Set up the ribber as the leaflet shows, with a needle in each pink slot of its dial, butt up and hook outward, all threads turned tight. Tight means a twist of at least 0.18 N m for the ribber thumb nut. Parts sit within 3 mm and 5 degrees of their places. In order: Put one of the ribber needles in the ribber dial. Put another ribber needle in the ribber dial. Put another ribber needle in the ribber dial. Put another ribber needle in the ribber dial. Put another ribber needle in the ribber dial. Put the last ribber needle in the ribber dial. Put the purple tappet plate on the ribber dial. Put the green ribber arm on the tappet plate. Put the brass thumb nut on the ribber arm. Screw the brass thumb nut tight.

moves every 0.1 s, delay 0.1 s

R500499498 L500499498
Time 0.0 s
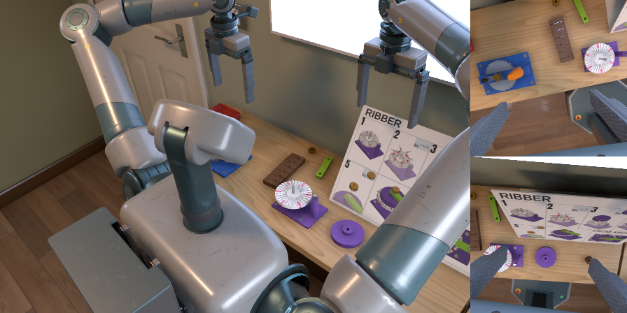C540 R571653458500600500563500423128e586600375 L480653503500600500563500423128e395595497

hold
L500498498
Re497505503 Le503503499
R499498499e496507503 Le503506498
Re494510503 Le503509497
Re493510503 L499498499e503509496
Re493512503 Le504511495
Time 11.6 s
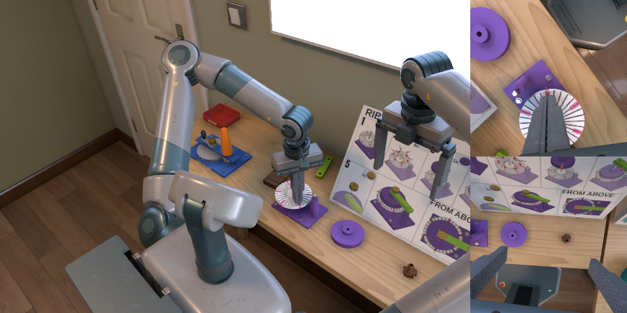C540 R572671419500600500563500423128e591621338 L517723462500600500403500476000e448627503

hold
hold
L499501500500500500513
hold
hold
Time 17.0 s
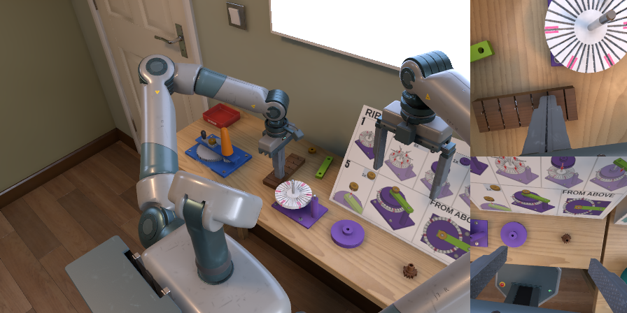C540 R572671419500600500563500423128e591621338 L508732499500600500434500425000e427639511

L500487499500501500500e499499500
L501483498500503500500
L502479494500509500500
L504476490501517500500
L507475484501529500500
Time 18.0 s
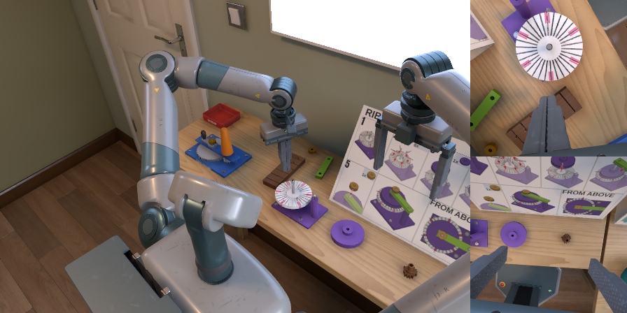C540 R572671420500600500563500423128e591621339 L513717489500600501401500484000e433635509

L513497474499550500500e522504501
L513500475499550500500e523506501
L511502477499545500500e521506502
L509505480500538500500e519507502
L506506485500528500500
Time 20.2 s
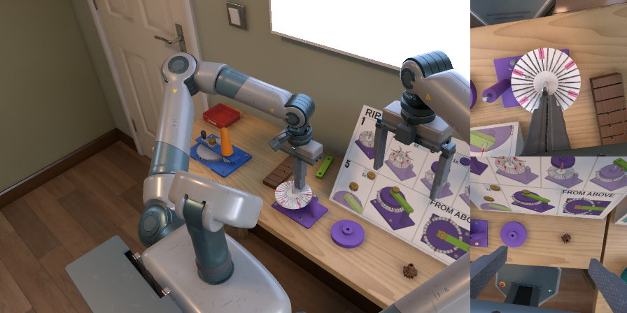C540 R572671419500600500563500423128e591621338 L521723476500600500431500572000e445640510

hold
hold
L499500499500500500513
hold
hold
hold
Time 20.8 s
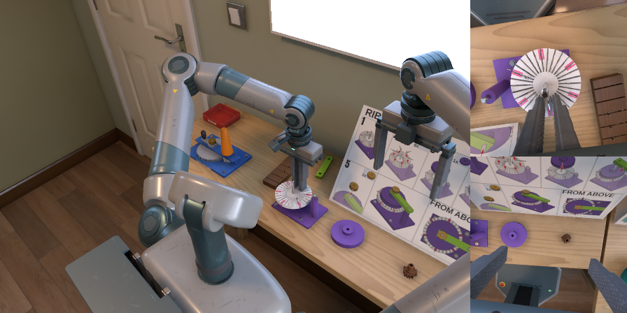C540 R572671419500600500563500423128e591621338 L521724476500600500431500572013e445640511

L500499499
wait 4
L499496499
L499493499
L499489500500498500500
L499487502500496500500e498499500
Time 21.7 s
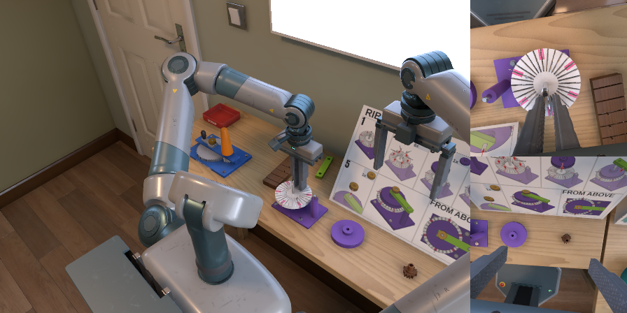C540 R572671419500600500563500423128e591621338 L521722476500600500431500572013e444639510

L498488506500489500500
L496490510500482500500
L495492516500471500500
L493494521500462500500e487497500
L492497525500456500500e485499501
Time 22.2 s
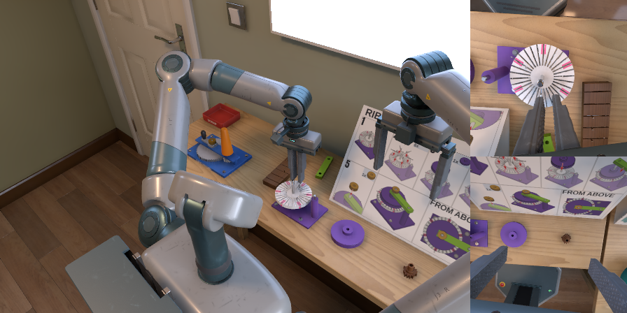C540 R572671419500600500563500423128e591621338 L519718481500600500411500546013e440637510

L491500527500454500500e485500501
L491502527500453500500e487499500
L491504527501453500500e488499500
L491506527501452500500e490499500
L492507526501453500500e491500500
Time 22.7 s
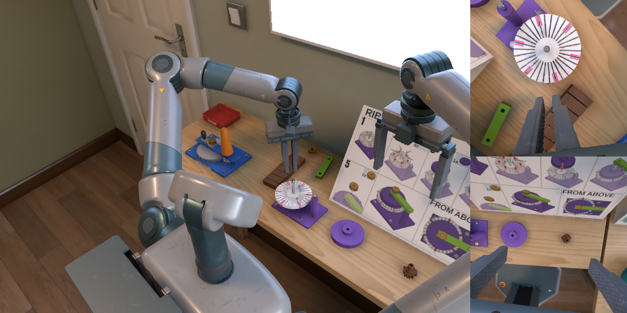C540 R572671419500600500563500423128e591621338 L515719492500600500401500483013e434637510

L492509525500456500500e492501500
L493511522500461500500e495502501
L494511517500470500500e497503501
L496510511501479501500e500503502
L498510506501488500500e502504502
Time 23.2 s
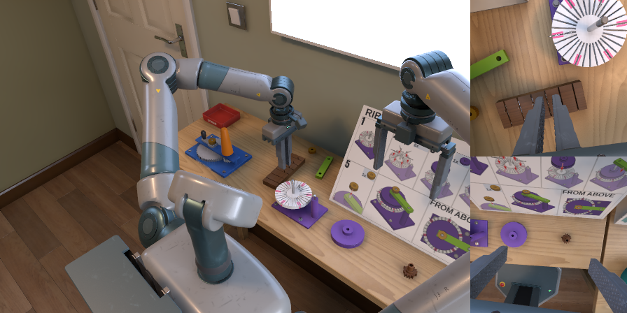C540 R572671420500600500563500423128e591621338 L512724502500600499428500431013e429637510

L499509502501494500500
L499507500
L499504499500499500500
hold
hold
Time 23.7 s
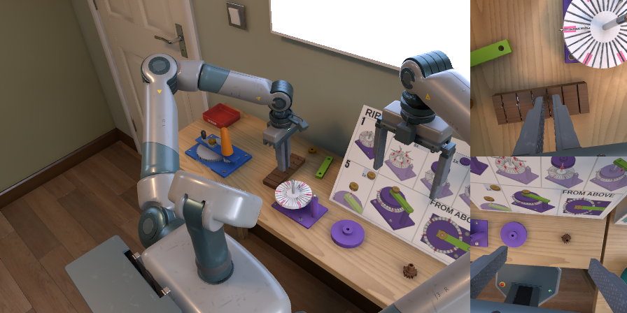C540 R572671419500600500563500423128e591621338 L512728504500600500434500425013e430638511

hold
L500503500
L501506500500501500500
L501509500
L500509500
L499507499
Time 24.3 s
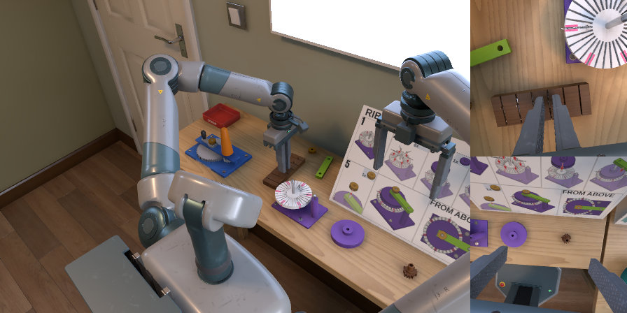C540 R572671419500600500563500423128e591621338 L512730504500600500433500425013e430640511

L499505499
hold
hold
hold
L500499499500500500487
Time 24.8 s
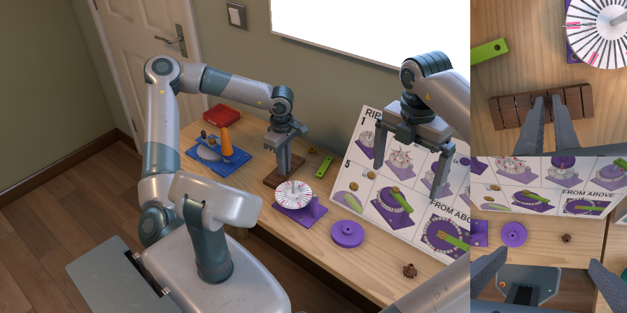C540 R572671419500600500563500423128e591621338 L512732504500600500433500425013e431640512

hold
hold
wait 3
L500496499
L500493499
L500488498
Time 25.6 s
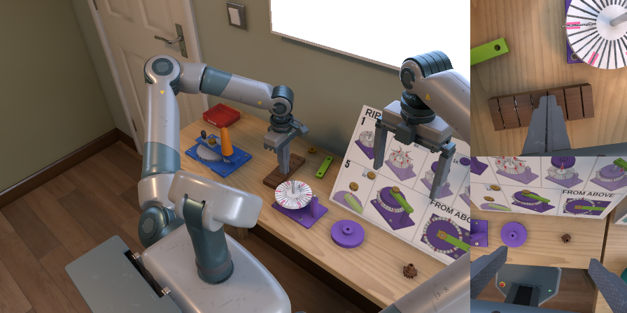C540 R572671419500600500563500423128e591621338 L512732504500600500433500425000e431640511

L500484497501501500500
L499478493501504500500
L500474488500507500500e499492496
L500471476500515500500e501491495
L501472465500522500500e505490494
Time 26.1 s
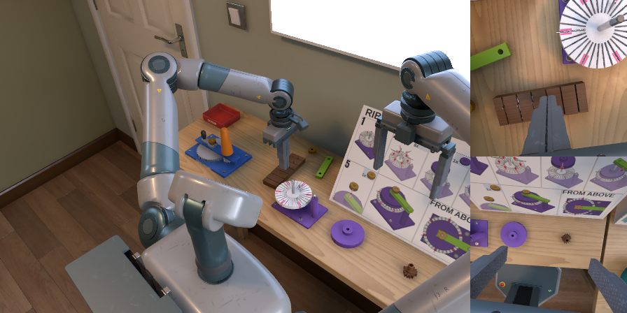C540 R572671419500600500563500423128e591621338 L512723501500600500429500429000e429636509

L501479455500529500500e510489493
L501487452500531500500e514490494
L501496456500529500500e516494496
L501503465500523500500e516498498
L500507475499516500500
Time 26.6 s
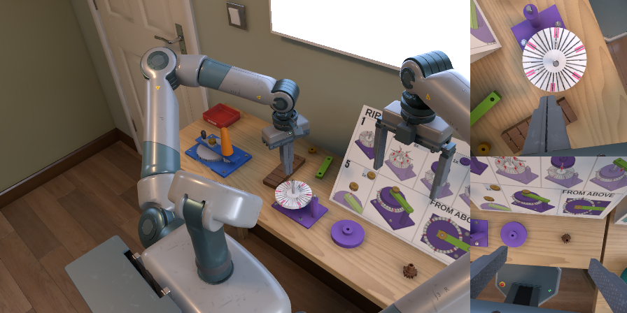C540 R572671419500600500563500423128e591621338 L513717483500600501407501464000e434632507

L500509484499510500500
L500508491
L500507496
L499505498
L499503499
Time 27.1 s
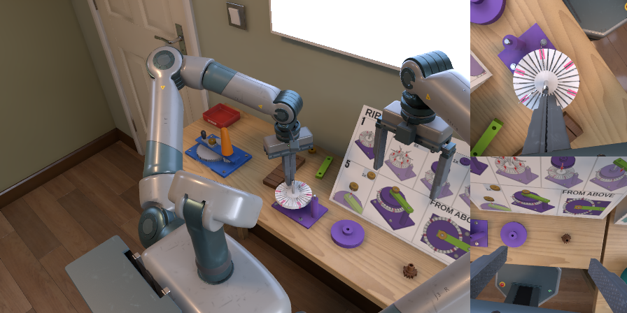C540 R572671419500600500563500423128e591621338 L514721478500600500403500476000e437633507

hold
L500500499
hold
L500499499500501500500
hold
hold
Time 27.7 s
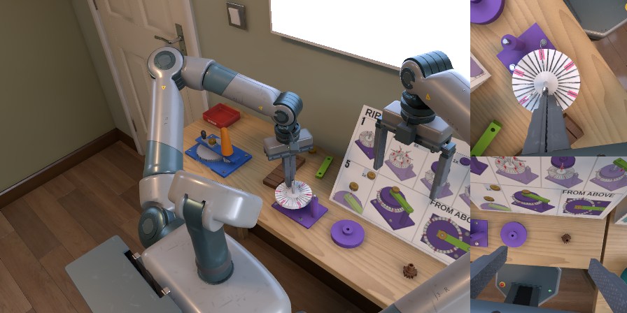C540 R572671419500600500563500423128e591621338 L514722478500600500403500476000e437633507

hold
L499500500
hold
L499500500
L500501500
L500502500
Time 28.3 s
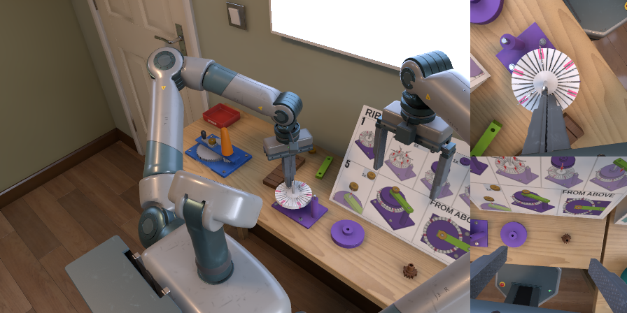C540 R572671419500600500563500423128e591621338 L513722478500600500403500477000e436633508

L500502499
L499502499
L499502499
L499502499
L500502499
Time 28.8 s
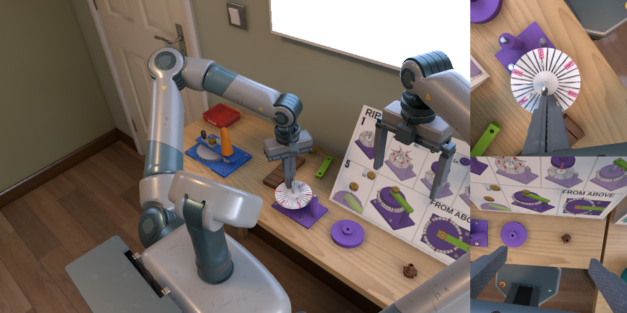C540 R572671419500600500563500423128e591621338 L514723478500600500403500477000e437633508

hold
hold
hold
L499500499500500500513
hold
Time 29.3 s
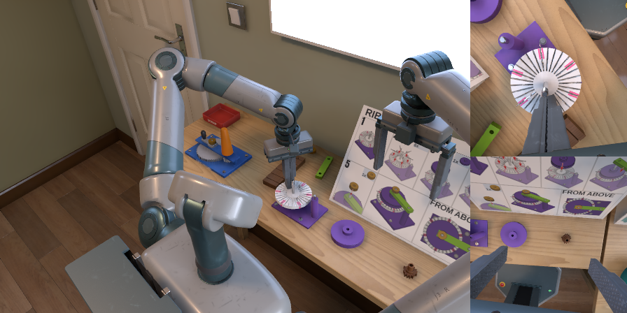C540 R572671419500600500563500423128e591621338 L514724478500600500403500477002e437634508

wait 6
L500497499
L500495499
L500490501
L500487502500498500500
L501485509500494500500e496499500
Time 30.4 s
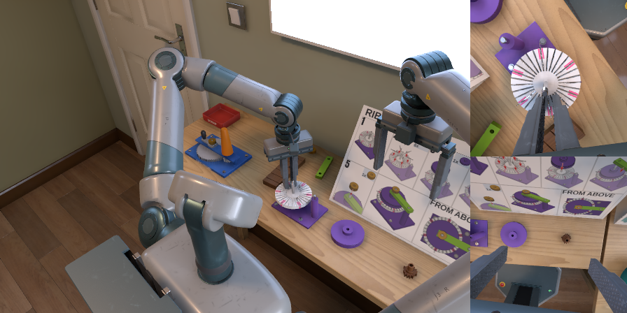C540 R572671419500600500563500423128e591621338 L514722479500600500403500477013e436633507

L502487519500488500500e494502501
L503492532500481500500e493505503
L505498545500474500500e494506504
L505504551501470500500e496508505
L505510553501469500500e500510506
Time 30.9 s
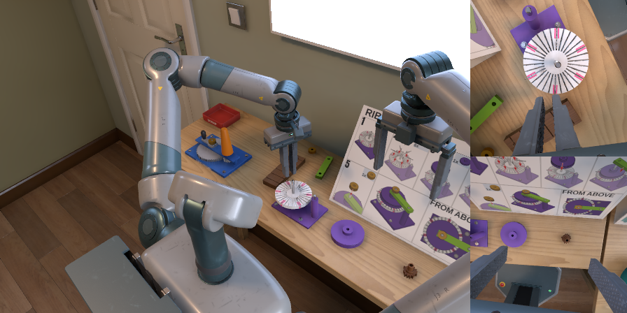C540 R572671419500600500563500423128e591621338 L515718489500600499410500457013e433634508

L504514546501473500500e503511506
L504516535501479500500
L502515521501486500500
L501513510
L500510504
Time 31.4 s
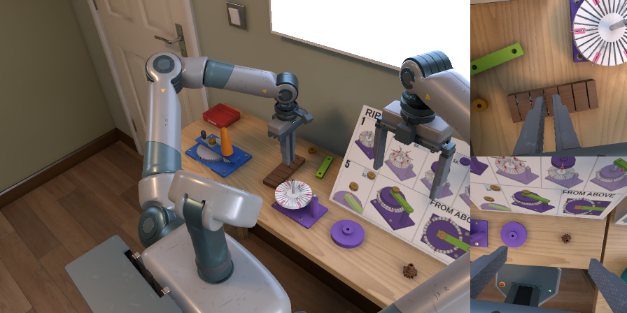C540 R572671420500600500563500423128e591621338 L516725508500600499433499426013e433638511

L500507501
hold
hold
hold
hold
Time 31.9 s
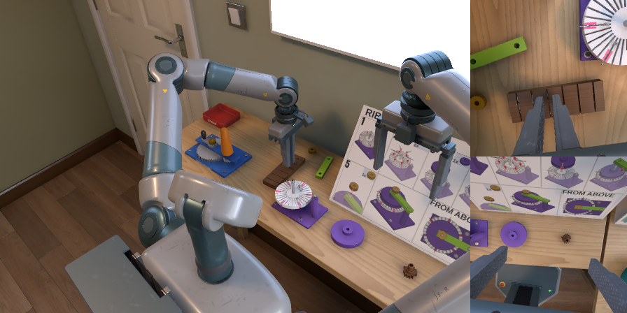C540 R572671419500600500563500423128e591621338 L516728509500600500434500425013e434639511

L500503499
L501506499
L501509499
L500509499
L499507499
L499505499
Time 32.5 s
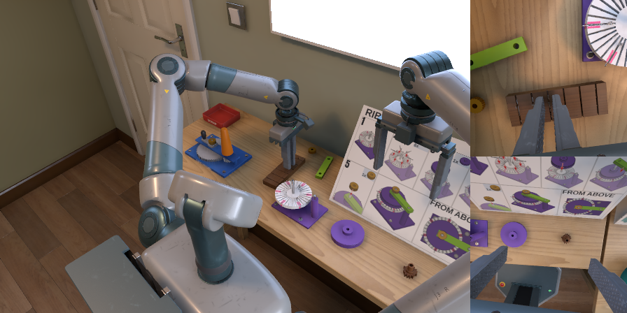C540 R572671420500600500563500423128e591621338 L516731509500600500434500425013e435640511

hold
hold
hold
L500499499500499500487
hold
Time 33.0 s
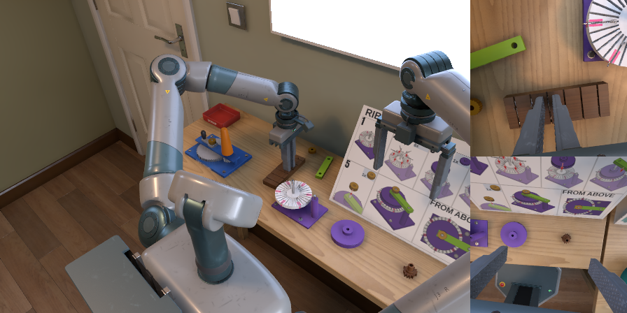C540 R572671419500600500563500423128e591621338 L516732509500600500434500425002e435640512

hold
hold
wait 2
L500496499
L500492499500501500500
L500486498500502500500e499498499
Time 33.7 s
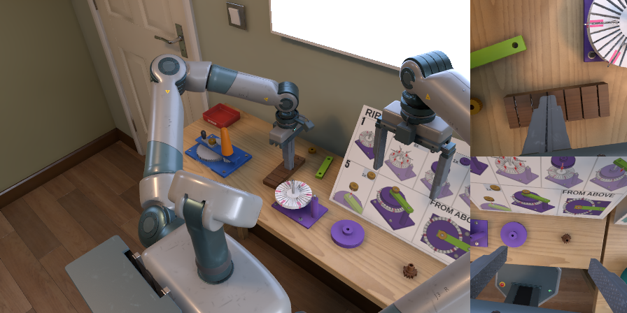C540 R572671420500600500563500423128e591621338 L516732509500600500434500425000e435640512

L500482497500504500500e499498499
L500478493500510500500e499496498
L501475489500518500500e500494497
L501473483500530500500e501495497
L502475478500541500500e503496498
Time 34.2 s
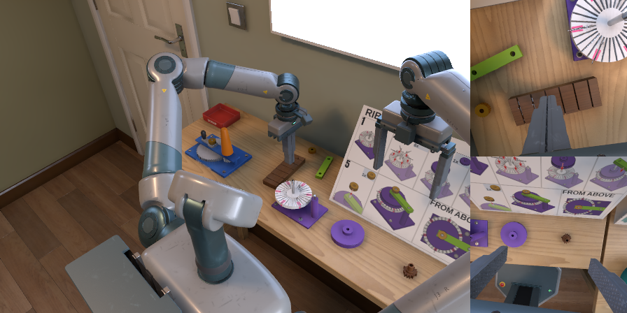C540 R572671420500600500563500423128e591621338 L517723506500600500423500436000e434638511

L503479474500548500500e505498499
L503483472500550500500e508500500
L503487472500551500500e509502500
L503489472500552500500e510503501
L503492472500552500500e511504501
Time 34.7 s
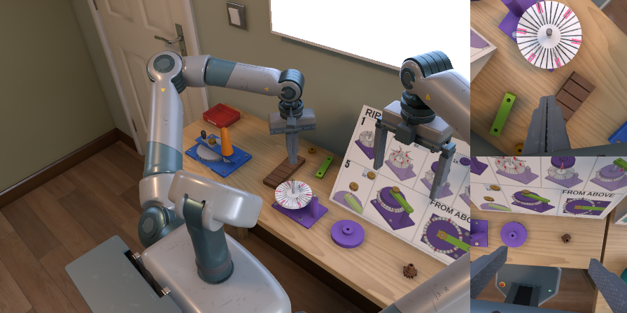C540 R572671419500600500563500423128e591621338 L519715494500600500401500512000e436637510

L503494472500552500500e512505502
L503496472500552500500e513505502
L503497472500552500500e514506502
L503499472499552500500e515506502
L503501472499552500500e516507502
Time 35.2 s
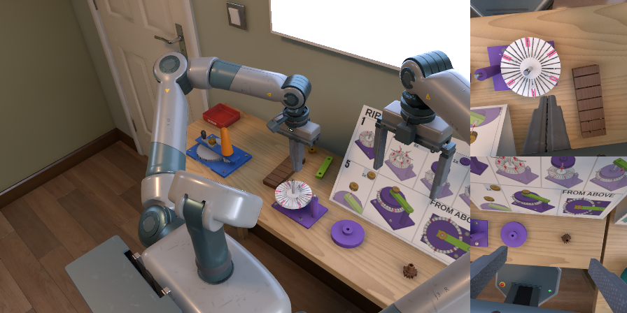C540 R572671419500600500563500423128e591621338 L520713482500600501439500580000e441639511

L503503472499552500500e517508502
L502505473500551500500e518510502
L502508475500547500500e516503499
L502510478500541500500e515497496
L502511483500530500500
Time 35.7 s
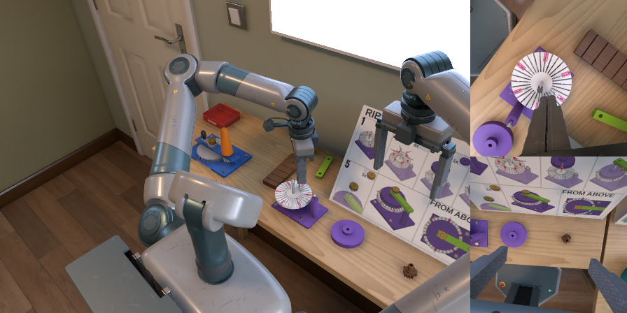C540 R572671419500600500563500423128e591621338 L522716471500600501509500600000e448640511

L501511489499520500500
L500510494499511500500
L499509497
L499506498
L500504499
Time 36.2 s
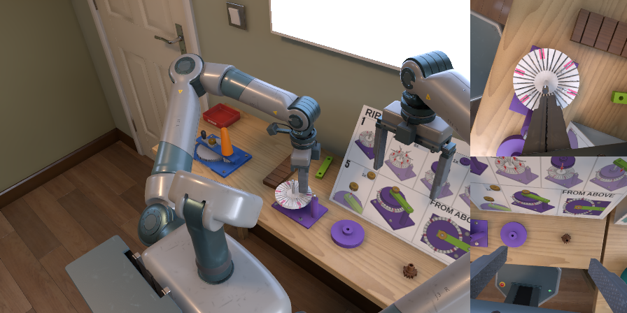C540 R572671419500600500563500423128e591621338 L522721468500600500528500596000e450641511

L500501499
hold
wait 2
L499500500500501500500
L499501500
L499502500
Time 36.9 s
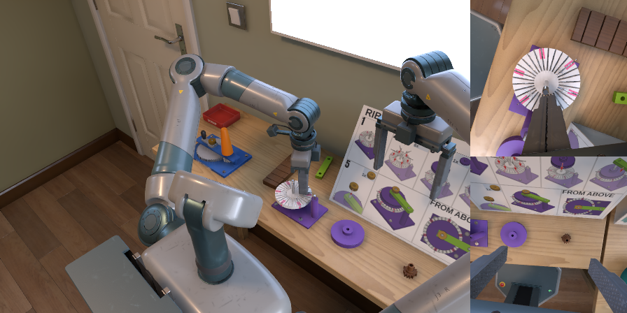C540 R572671419500600500563500423128e591621338 L523722469500600500529500596000e450642511

L500502499
L500503499
L500503499
L499503499
L499502499
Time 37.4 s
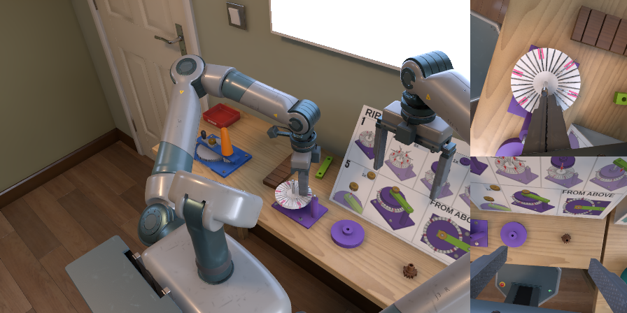C540 R572671419500600500563500423128e591621338 L523723469500600500529500596000e450642511

hold
hold
hold
L500500499500500500513
hold
hold
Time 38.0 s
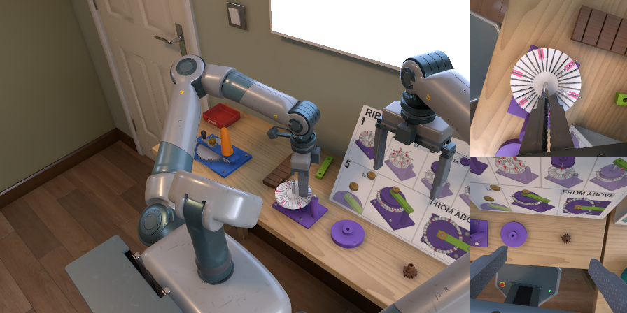C540 R572671419500600500563500423128e591621338 L523724469500600500529500596013e451642511

L499499499
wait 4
L500498499
L500495499
L500490500
L501485502501501500500
L505482509501503500500e499499500
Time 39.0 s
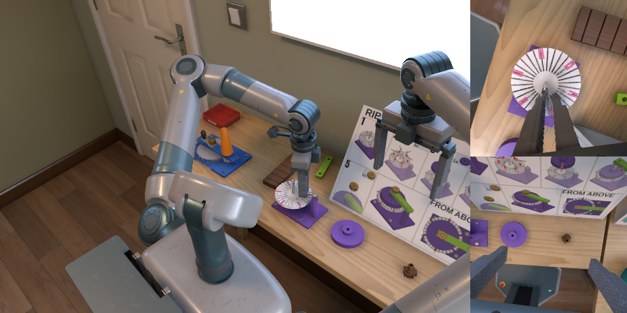C540 R572671419500600500563500423128e591621338 L523722469500600500529501596013e450641511

L511481519500505500500
L515484535500509500500
L517489551500514500500e494504503
L512496563500517500500e490507505
L503502569501519499500
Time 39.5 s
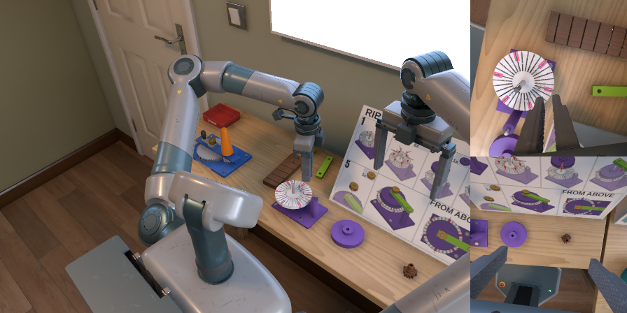C540 R572671419500600500563500423128e591621338 L527716480500600500539501592013e449642511

L492509569501518499500e479511508
L482516565501518500500e475512509
L479520553501514500500e476507506
L480521537501510500500e481506504
L486519521501506500500
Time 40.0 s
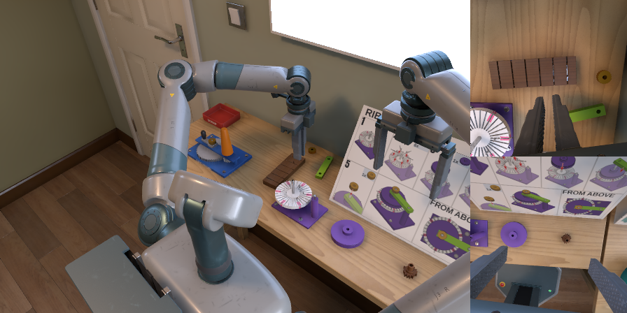C540 R572671420500600500563500423128e591621338 L523720508500600499562501579013e439646514

L492515510
L497511503501502500500
L498508500
L499504499
hold
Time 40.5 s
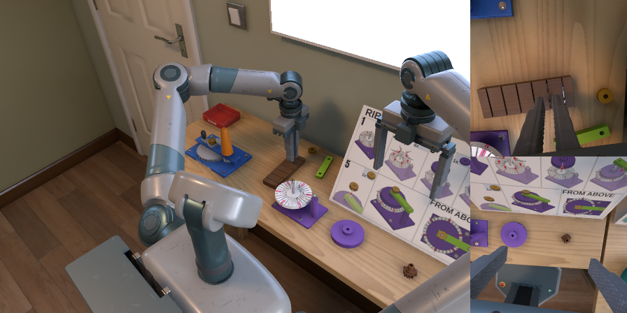C540 R572671420500600500563500423128e591621338 L520728514500600500566500575013e435649515

hold
L500499499
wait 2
L500502499
L500505499e504497499
L500508500e505495498
L500508500e505495498
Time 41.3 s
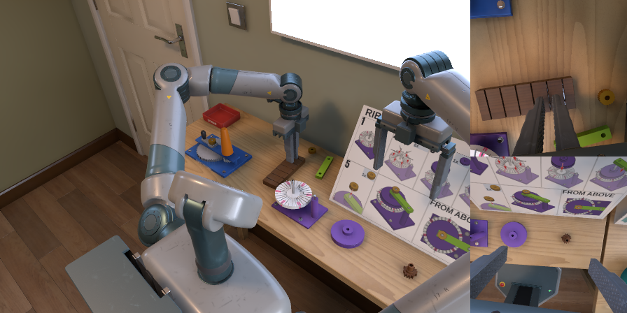C540 R572671420500600500563500423128e591621338 L520729514500600500566500575013e436648515

L500507499e504498499
hold
hold
L500500499
L500500499500500500487
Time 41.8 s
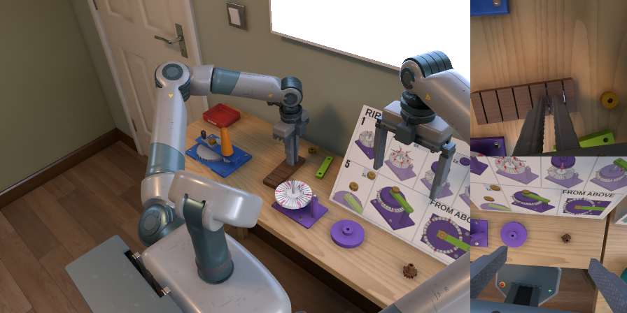C540 R572671419500600500563500423128e591621338 L520732515500600500566500575013e436647515

hold
hold
hold
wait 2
L499496499
L499493499
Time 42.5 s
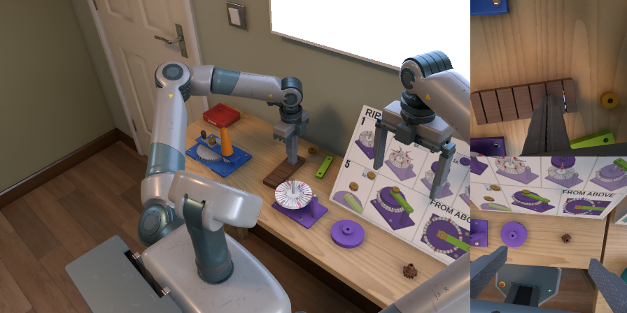C540 R572671419500600500563500423128e591621338 L520732515500600500566500575000e436647515

L499487498500499500500
L498483497500498500500
L494477493501494500500
L489473488501489500500
L482471479500480500500
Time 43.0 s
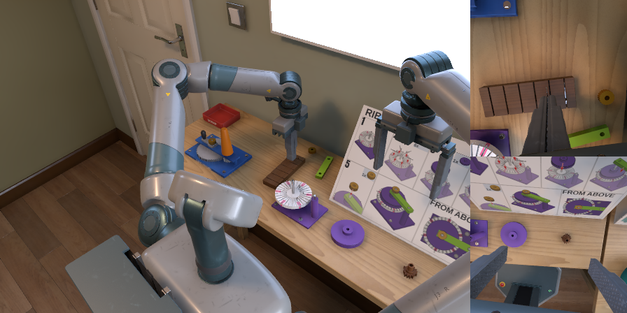C540 R572671420500600500563500423128e591621338 L518724513500600500561500579000e434643513

L476471470500472500500e479484492
L474476462500466500500
L476481458500463500500
L480486455500461500500
L484490453499460501500
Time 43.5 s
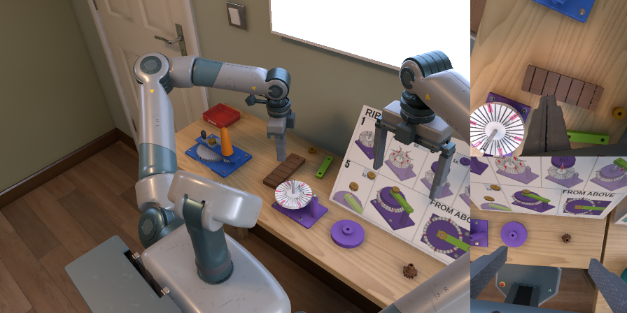C540 R572671419500600500563500423128e591621338 L509715497501600501516499599000e425634508

L488494451499459501500e502476485
L491497451499459500500e508475483
L496501450500460500500e515473482
L500504451500461500500e521478484
L504508455499466500500e526491493
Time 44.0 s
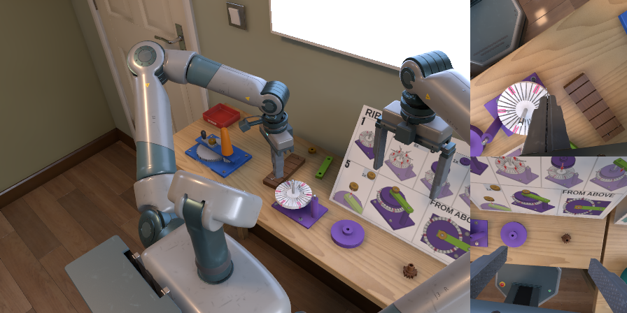C540 R572671419500600500563500423128e591621339 L506714476500600501456499590000e429623500

L506511462499472500500e527504502
L506513473499480500500e524509507
L504513483499487500500e518511508
L502510490e512511508
L501508495e507512509
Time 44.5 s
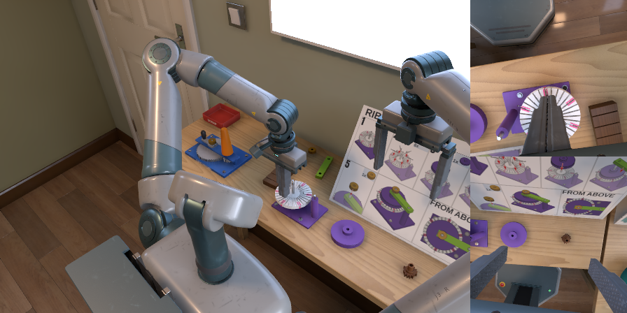C540 R572671419500600500563500423128e591621339 L508719465500600500432499573000e437624501

L500505498e504510507
L500504499
hold
hold
L499499499500499500500
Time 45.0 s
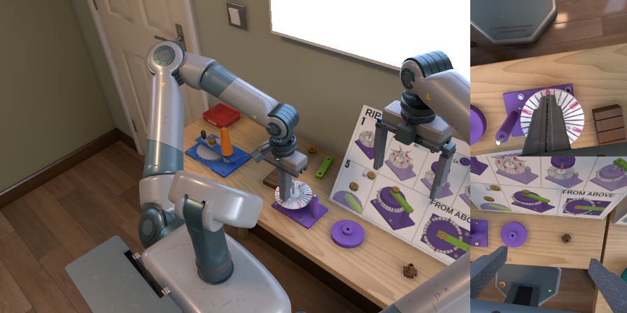C540 R572671419500600500563500423128e591621338 L509721464500600500431500573000e439627503

hold
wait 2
L500500500
L500500501
L500501501
L500501500
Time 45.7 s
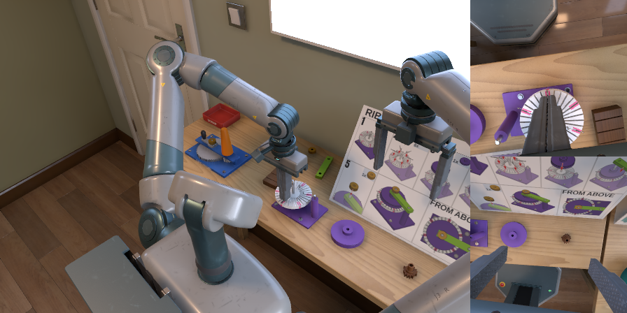C540 R572671419500600500563500423128e591621338 L509722465500600500431500572000e438627503

L500501499
L499502499
L499503499
L499503499
L499502499
